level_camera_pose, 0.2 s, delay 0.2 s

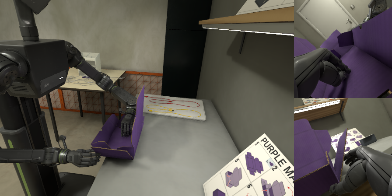R -217 543 597, 86 20 46, 50 -36 -78, 64, tips 12 1 104, 17 80 105, 3 77 105, -11 77 102, -23 77 91. L -109 560 761, -7 88 -47, 18 47 86, 0, tips 12 -41 98, 22 -40 105, 3 -40 103, -10 -42 102, -23 -44 92. Base. Camera 1392, 1 40 92, 100 -3 0
R446636399586520546550464422064t500500500i500500500m500500500r500500500l500500500 L473640440493588453518547586000t500500500i500500500m500500500r500500500l500500500 B500500500

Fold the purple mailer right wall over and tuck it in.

R451624402584550522550444434062i502496501 L472642440491588453517548586000t495503501i500498500m500499502
